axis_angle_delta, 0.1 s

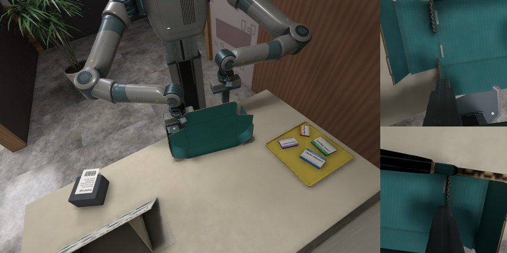R 555 -116 79, 1 0 -100, 0 -100 0, 0. L 455 119 114, 0 0 -100, 1 -100 0, 0. Base. Camera 1138 -107 790, -67 3 -74, 20 97 -14

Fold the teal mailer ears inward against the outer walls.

right position: 0.1 -0.1 -0.5; rotation: -0.28 0.87 -0.40 0.1
left position: 0.1 0.0 -0.9
